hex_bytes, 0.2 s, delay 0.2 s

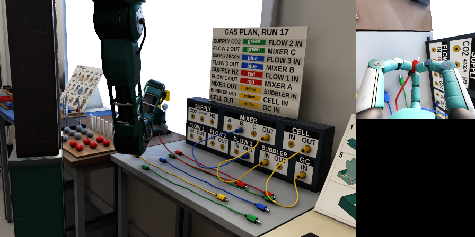R -51 359 1353, 39 67 63, 89 -45 -8, 12, tips 0 -17 136, 7 4 135, -15 8 136. Base. Camera 456, 1 22 98, 100 -3 0

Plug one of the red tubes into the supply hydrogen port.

8569C37E16C07C99EFFFF800800800800800800800800800800800800
